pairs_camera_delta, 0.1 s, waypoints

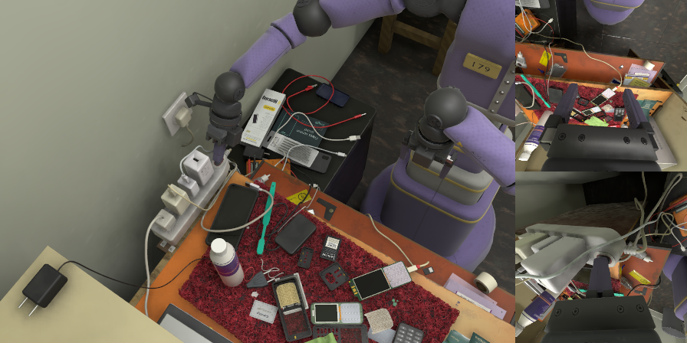R -88 -35 1189, -18 77 62, 52 -46 72, 0. L 309 -17 981, 9 46 88, 83 46 -32, 68. Camera 1082, -9 -46 -88

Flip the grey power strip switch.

R: position x=+3 y=+4 z=+9 rotation rx=+0.3 ry=+0.2 rz=+0.2 | L: position x=+0 y=+0 z=+0
